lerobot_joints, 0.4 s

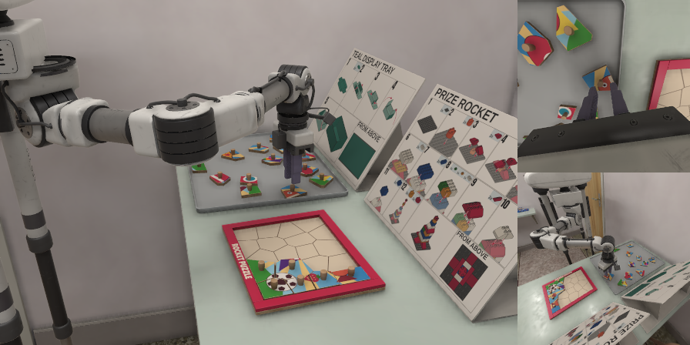R joints 50 94 -88 104 94 -91 40, 738 13 55, 0 -1 -100, 23 -97 0, 24. Torso joints 545. Base. Camera 472 -994 526, 17 90 -41, 98 -19 -2
{"j1.pos": 50.4, "j2.pos": 94.1, "j3.pos": -88.4, "j4.pos": 103.7, "j5.pos": 94.4, "j6.pos": -91.0, "j7.pos": 40.0, "grip.pos": 22, "t1.pos": 545.2, "forward.pos": 0.0, "left.pos": 0.0, "turn_left.pos": 0.0}

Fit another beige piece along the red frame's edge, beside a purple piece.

{"j1.pos": 49.4, "j2.pos": 93.7, "j3.pos": -88.5, "j4.pos": 103.3, "j5.pos": 94.0, "j6.pos": -90.8, "j7.pos": 40.5, "grip.pos": 22, "t1.pos": 545.2, "forward.pos": 0.0, "left.pos": -0.1, "turn_left.pos": 0.0}
